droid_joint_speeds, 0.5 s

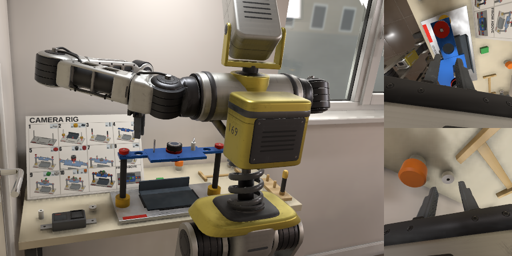R joints 69 31 -100 40 -66 50 123, 594 -283 49, 20 28 -94, -82 57 0, 40. L joints 105 62 -103 130 -84 85 -53, 334 217 278, 0 -1 -100, 87 -50 1, 28. Torso joints 477. Base. Camera -772 477 668, 88 -36 -30, -35 -93 8

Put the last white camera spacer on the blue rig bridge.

[0.00, 0.00, 0.00, 0.00, 0.00, 0.00, 0.00, 0.63, -0.03, 0.73, 0.04, -0.18, -0.11, 0.17, -0.88, 0.71, 0.000, 0.000, 0.000, 0.000]
